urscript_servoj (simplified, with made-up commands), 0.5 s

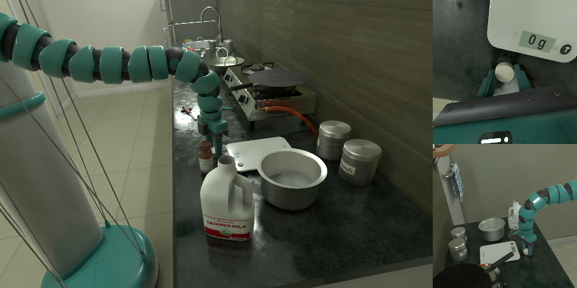R joints -61 19 14 7 14 -30 -24, 590 219 24, 0 0 -100, 86 -50 0, 40. Torso joints 812. Camera 928 -419 485, -39 76 -52, 91 42 -7
servoj([-1.0636, 0.3378, 0.2458, 0.1215, 0.2474, -0.5175, -0.4106])
rq_move(163)
set_torso([0.812])

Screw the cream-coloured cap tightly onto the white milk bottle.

servoj([-1.0085, 0.3583, 0.2409, 0.1429, 0.1394, -0.5554, -0.6990])
rq_move(169)
